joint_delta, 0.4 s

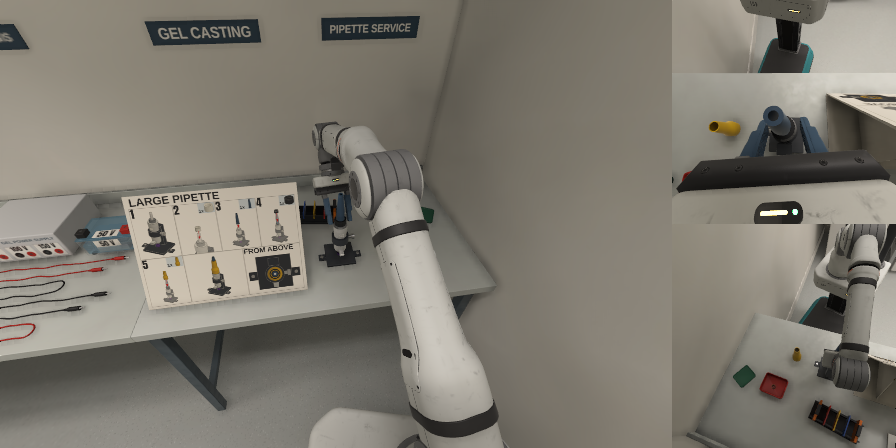R joints -22 51 58 0 106 1, 590 212 158, -53 -21 -82, -36 93 0, 45. Torso joints 432. Camera 7 159 670, 73 8 -67, 11 -99 0

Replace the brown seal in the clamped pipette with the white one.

R500500500502500503460
